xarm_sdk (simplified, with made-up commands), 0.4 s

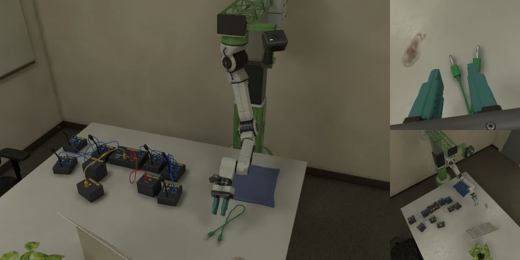R 922 112 105, 77 5 -64, -15 -96 -25, 34. Base. Camera 2142 511 1314, -79 -33 -51, -36 93 -3
arm.set_servo_cartesian([922.2, 111.6, 104.8, -158.5, -46.4, -24.9])
arm.set_gripper_position(307)
base.move(0.0, 0.0, 0.0)

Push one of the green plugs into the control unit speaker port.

arm.set_servo_cartesian([932.0, 132.7, 62.4, -179.2, -52.1, 4.6])
base.move(0.0, 0.1, 0.0)
